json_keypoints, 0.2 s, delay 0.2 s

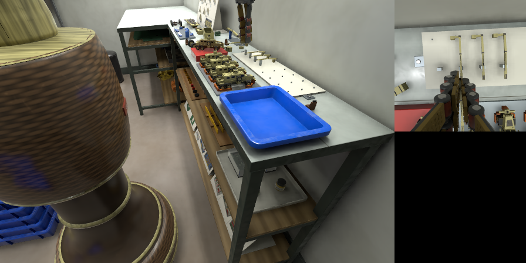R 664 236 865, 16 0 -99, -1 -100 0, 2. Base. Camera 303 -500 1052, 16 77 -62, 97 -23 -4
{"arm": {"points": [645.8, 236.2, 983.5, 664.6, 247.3, 865.0, 664.3, 225.2, 864.9]}, "base": [0.0, 0.0, 0.000]}

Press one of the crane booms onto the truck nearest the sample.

{"arm": {"points": [575.1, 200.4, 980.2, 592.7, 209.9, 861.4, 592.5, 189.9, 861.5]}, "base": [0.1, 0.0, 0.000]}
